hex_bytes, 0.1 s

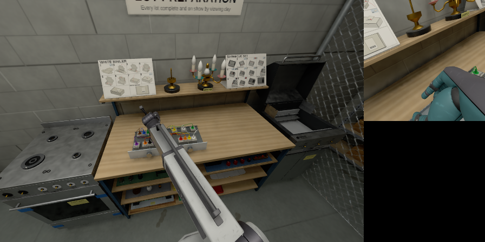R -240 566 765, -63 62 46, 65 10 76, 13, tips 15 25 122, 15 70 123, 6 36 87, -8 32 78, -18 32 70. Base. Camera 825, 0 61 79, 100 0 0

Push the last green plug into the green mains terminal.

81279A6F5800800800DC8800800800800800800800800800800800800800800800800800800
